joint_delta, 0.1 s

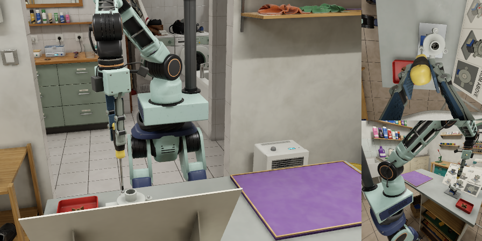R joints 56 42 53 77 -33 77 -111, 544 -227 280, 1 0 -100, 95 32 1, 31. Torso joints 400. Base. Camera 1452 -251 636, -92 20 -34, 22 97 -2

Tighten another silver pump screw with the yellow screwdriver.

R494499486505505490537469 B500500500
